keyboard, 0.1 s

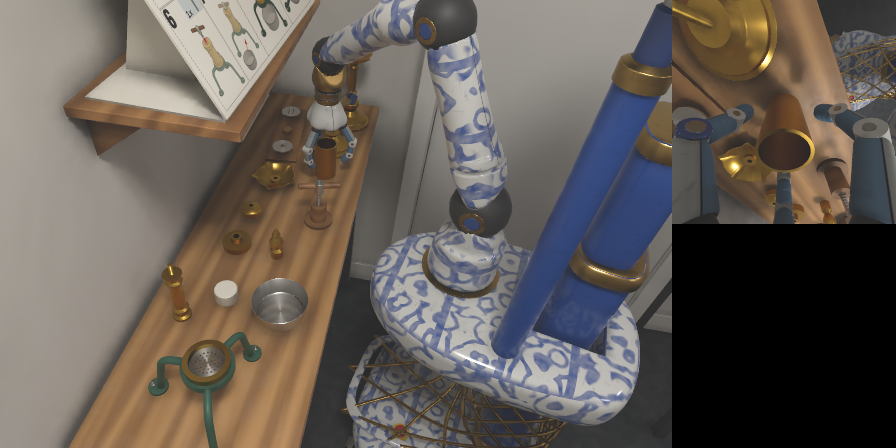R 10 714 992, 0 100 0, 34 0 -94, 77, tips 0 -47 147, 40 23 146, -41 23 146. Base. Camera 773, 3 69 72, 100 -5 0

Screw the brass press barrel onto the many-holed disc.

> f3
